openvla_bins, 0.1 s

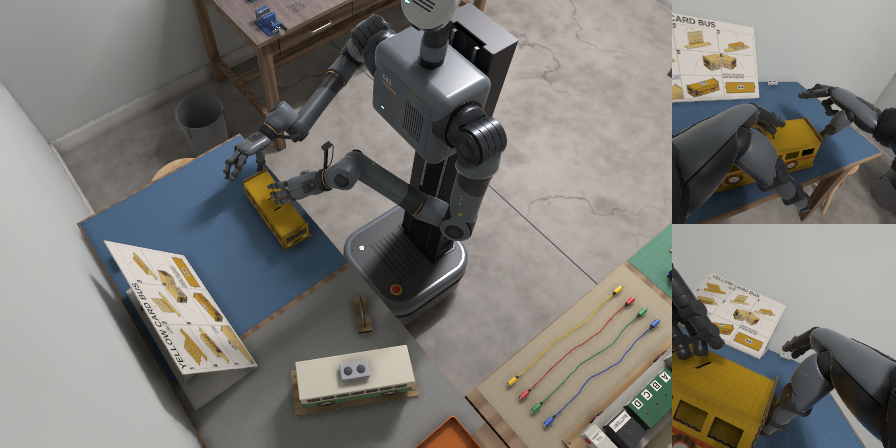R -279 -150 1642, -28 89 37, -68 9 -73, 96, tips 15 -13 122, 29 105 124, 6 107 125, -13 40 67. L -141 -129 1611, -38 -13 92, 84 -47 28, 96, tips 17 13 122, 29 -106 123, 6 -107 125, -18 -108 121. Base. Camera 1430, -2 -51 -86

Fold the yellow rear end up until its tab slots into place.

129 129 128 128 128 128 255 129 128 128 128 128 128 128 128 128 128 128 128 128 128 128 128 128 128 255 128 128 128 128 128 128 128 128 128 128 128 128 128 128 128
